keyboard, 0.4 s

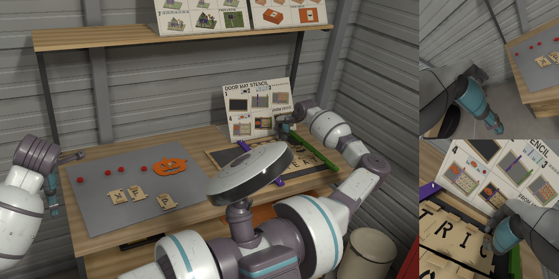R 431 978 1630, 1 100 -1, -41 1 91, 18, tips 21 39 153, 31 77 154, 6 78 154. L -430 718 795, -1 100 0, 66 0 -75, 119, tips 21 14 152, 30 -130 154, 6 -130 154. Base. Camera 1021, 3 53 85, 100 -6 0

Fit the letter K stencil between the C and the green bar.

R> a1 r8 z3 thumb 0 -1 0 index 0 2 0 middle 0 2 0
